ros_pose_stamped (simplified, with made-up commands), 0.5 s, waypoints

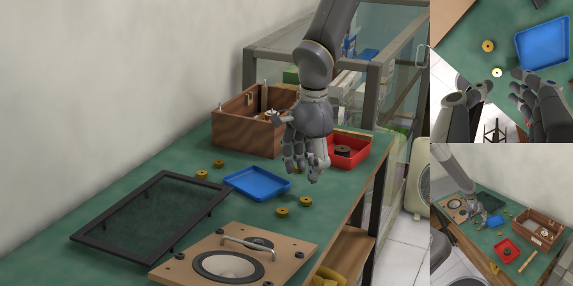R 452 41 94, 2 -3 -100, 54 -84 4, 33, tips 0 -29 176, 30 27 178, 0 27 178, -30 27 178. Base. Camera 378 1218 683, 22 -88 -41, -97 -24 -1
pose: {position: {x: 0.4524, y: 0.0414, z: 0.0942}, orientation: {x: 0.959, y: 0.282, z: 0.003, w: 0.019}}
gripper: {position: 0.0330}
thumb: {thumb_x: 0.0000, thumb_y: -0.0294, thumb_z: 0.1758}
index: {index_x: 0.0303, index_y: 0.0270, index_z: 0.1782}
middle: {middle_x: 0.0000, middle_y: 0.0269, middle_z: 0.1782}
ring: {ring_x: -0.0303, ring_y: 0.0273, ring_z: 0.1782}
base: {forward: 0.0000, left: 0.0000, turn_left: 0.000}

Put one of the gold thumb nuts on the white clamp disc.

pose: {position: {x: 0.4489, y: 0.0523, z: 0.0517}, orientation: {x: 0.957, y: 0.290, z: 0.006, w: 0.016}}
gripper: {position: 0.0335}
thumb: {thumb_x: 0.0000, thumb_y: -0.0300, thumb_z: 0.1762}
index: {index_x: 0.0303, index_y: 0.0273, index_z: 0.1784}
middle: {middle_x: 0.0000, middle_y: 0.0273, middle_z: 0.1783}
ring: {ring_x: -0.0303, ring_y: 0.0272, ring_z: 0.1783}
